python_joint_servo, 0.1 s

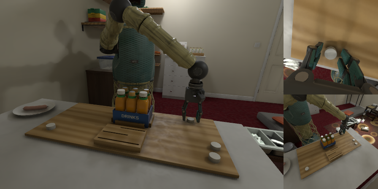R joints 113 -13 46 76 -48 -54 82, 736 277 44, 0 0 -100, -29 -96 0, 54. Torso joints 559. Camera 1374 -22 373, -95 7 -32, 7 100 3
arm.servo_j([1.972, -0.230, 0.797, 1.319, -0.831, -0.935, 1.430])
arm.gripper.move(0.054)
torso.move(0.559)

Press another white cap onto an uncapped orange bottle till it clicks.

arm.servo_j([1.965, -0.235, 0.789, 1.316, -0.830, -0.926, 1.438])
